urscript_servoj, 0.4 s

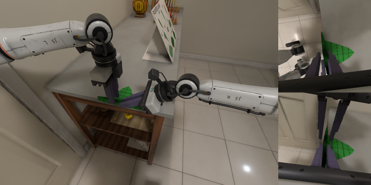R joints 80 26 -95 99 -83 29 -22, 453 130 18, 8 82 -57, 100 -9 0, 13. L joints 94 40 -88 102 -86 94 -33, 456 169 40, 0 0 -100, 100 -10 0, 28. Torso joints 237. Base. Head 10 46. Camera 149 14 407, 69 12 -72, 17 -99 0
servoj([1.3962, 0.4587, -1.6562, 1.7341, -1.4462, 0.5039, -0.3790]) # right
rq_move(230) # right
servoj([1.6369, 0.6983, -1.5385, 1.7875, -1.5087, 1.6326, -0.5775]) # left
rq_move(200) # left
set_torso([0.237])
set_base([0.000, 0.000, 0.0000])
set_head([0.1702, 0.7986])

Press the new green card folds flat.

servoj([1.3943, 0.4586, -1.6566, 1.7338, -1.4450, 0.5035, -0.3801]) # right
rq_move(242) # right
servoj([1.6099, 0.7052, -1.5522, 1.7919, -1.5340, 1.6080, -0.5808]) # left
rq_move(255) # left
